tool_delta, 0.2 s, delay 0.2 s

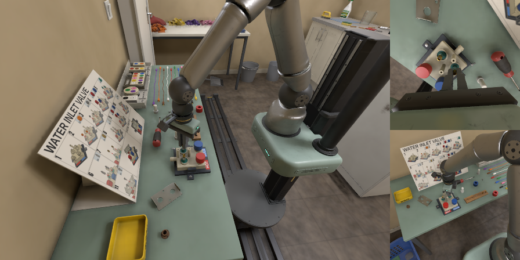R -31 484 459, 0 100 0, -84 0 54, 8. Base. Camera 1379, 2 67 74, 100 -3 0

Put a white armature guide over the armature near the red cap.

R500500491500500500506
